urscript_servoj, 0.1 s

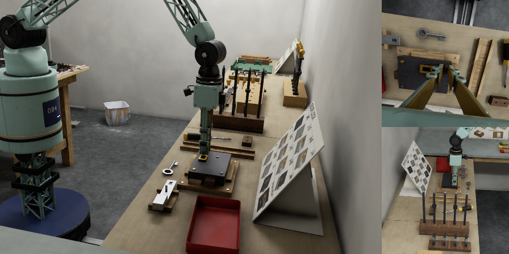R joints 12 54 89 0 37 -12, 882 -184 840, 0 0 -100, 0 100 0, 17. Torso joints 150. Base. Camera 1086 -1350 1362, -20 91 -35, 97 23 4
servoj([0.2137, 0.9387, 1.5529, 0.0025, 0.6487, -0.2126])
rq_move(230)
set_torso([0.150])
set_base([0.000, 0.000, 0.0000])

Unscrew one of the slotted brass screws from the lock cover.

servoj([0.2137, 0.9214, 1.6035, 0.0020, 0.6164, -0.2209])
rq_move(233)
set_base([0.000, 0.000, -0.0009])
